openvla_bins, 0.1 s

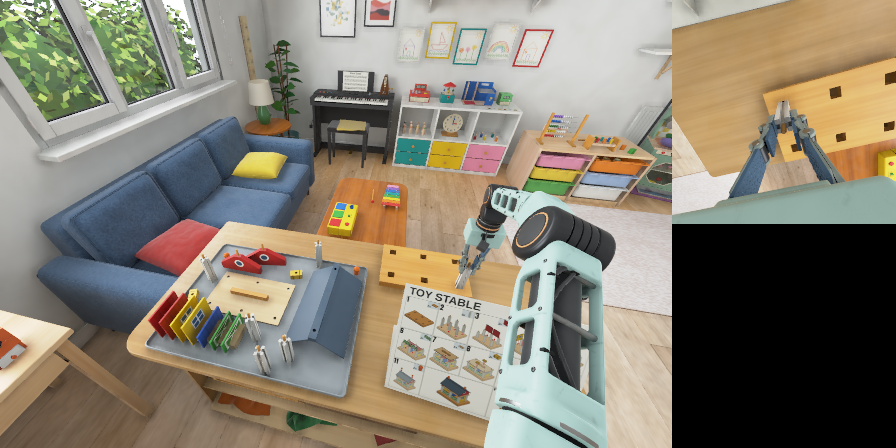R 440 146 897, 0 78 63, -97 -14 17, 23. Base. Camera 808, 0 -77 -63

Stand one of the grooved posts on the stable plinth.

128 128 128 128 128 128 25 128 128 128
